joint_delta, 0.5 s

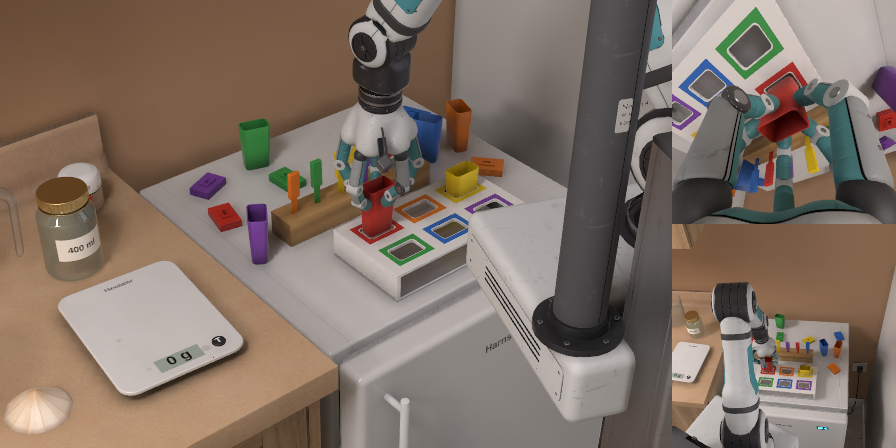R joints -30 27 119 -4 30 11, 472 225 114, 7 0 -100, 92 38 7, 28, tips 0 -22 146, 29 -10 146, 13 18 146, -13 18 146, -28 -10 146. Torso joints 769. Base. Camera -811 638 1001, 79 -22 -57, -27 -96 -1

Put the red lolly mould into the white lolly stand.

R498555494490453512485t500509495i485503494m496489495r504488494l516504493 B500500500
